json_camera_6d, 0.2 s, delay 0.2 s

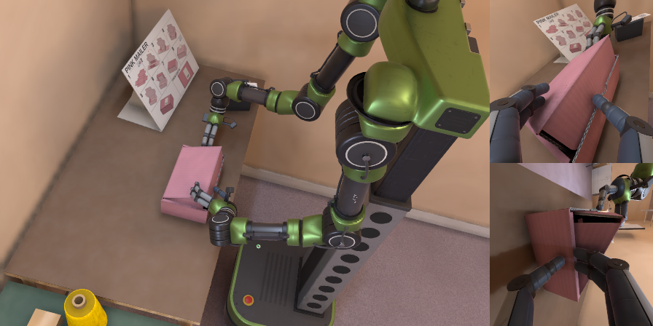R -141 -52 1652, -25 94 -24, 5 -24 -97, 13, tips 0 -19 146, 12 11 145, -12 11 145. L -128 88 1499, -51 -52 69, 76 10 64, 68, tips 0 41 145, 12 -41 147, -12 -47 147. Base. Camera 1372, 14 -60 -79
{"right": {"position": [-0.141, -0.052, 1.652], "rotation": [0.968, 0.252, -0.016, 0.045, -0.235, -0.971], "gripper": 0.013, "thumb": [0.000, -0.019, 0.146], "index": [0.012, 0.011, 0.145], "middle": [-0.012, 0.011, 0.145]}, "left": {"position": [-0.128, 0.088, 1.499], "rotation": [0.400, -0.849, -0.344, 0.763, 0.102, 0.638], "gripper": 0.068, "thumb": [0.000, 0.041, 0.145], "index": [0.012, -0.041, 0.147], "middle": [-0.012, -0.047, 0.147]}, "base": [0.000, 0.000, 0.000]}

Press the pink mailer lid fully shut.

{"right": {"position": [-0.133, -0.087, 1.655], "rotation": [0.968, 0.250, -0.017, 0.042, -0.231, -0.972], "gripper": 0.005, "thumb": [0.000, -0.018, 0.146], "index": [0.012, 0.006, 0.143], "middle": [-0.012, 0.007, 0.143]}, "left": {"position": [-0.109, 0.106, 1.517], "rotation": [0.261, -0.908, -0.328, 0.889, 0.094, 0.449], "gripper": 0.064, "thumb": [0.000, 0.042, 0.145], "index": [0.012, -0.041, 0.147], "middle": [-0.012, -0.038, 0.146]}, "base": [0.000, 0.000, 0.000]}
